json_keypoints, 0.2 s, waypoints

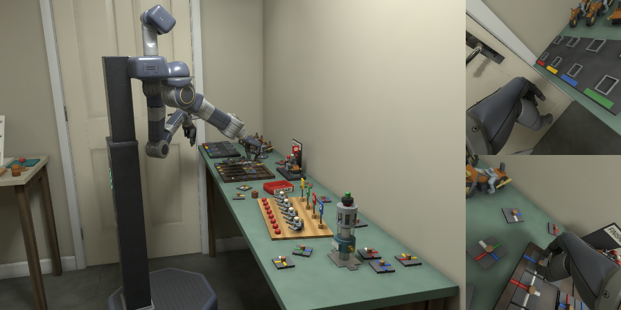R 562 137 34, -1 1 -100, 98 -20 -1, 3, tips 15 32 124, 16 57 126, 6 45 64, -10 42 57, -22 41 52. L 333 470 77, 0 0 -100, -50 -87 0, 20, tips 15 -23 125, 15 -72 126, 6 -44 74, -10 -41 66, -21 -39 60. Base. Camera -291 -1614 566, 38 89 -25, 92 -39 -2
{"right": {"points": [562.8, 135.4, 153.9, 550.4, 139.2, 34.0, 573.3, 134.4, 33.8], "thumb": [14.8, 32.3, 124.5], "index": [16.0, 56.6, 125.6], "middle": [6.3, 44.7, 64.2], "ring": [-9.8, 42.0, 57.0], "little": [-21.5, 40.9, 52.4]}, "left": {"points": [333.7, 470.1, 197.2, 323.4, 453.2, 77.2, 343.2, 487.7, 77.2], "thumb": [14.8, -22.9, 124.7], "index": [14.7, -71.7, 125.8], "middle": [6.4, -43.6, 74.1], "ring": [-9.6, -40.5, 66.2], "little": [-21.2, -39.4, 59.6]}, "base": [0.0, 0.0, 0.000]}

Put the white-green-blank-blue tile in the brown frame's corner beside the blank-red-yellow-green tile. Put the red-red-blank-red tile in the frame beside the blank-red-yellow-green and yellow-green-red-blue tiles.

{"right": {"points": [563.4, 136.5, 153.1, 551.6, 138.5, 33.2, 571.7, 134.3, 32.9], "thumb": [14.8, 34.3, 124.5], "index": [16.0, 54.6, 125.6], "middle": [6.2, 44.7, 64.0], "ring": [-10.0, 41.3, 57.5], "little": [-20.6, 40.0, 53.4]}, "left": {"points": [333.6, 470.1, 197.7, 322.9, 453.0, 77.7, 342.9, 487.5, 77.6], "thumb": [14.9, -22.9, 124.7], "index": [14.6, -71.4, 125.7], "middle": [6.3, -44.0, 73.5], "ring": [-9.7, -40.4, 64.9], "little": [-20.9, -39.5, 59.3]}, "base": [0.0, -0.4, 0.000]}
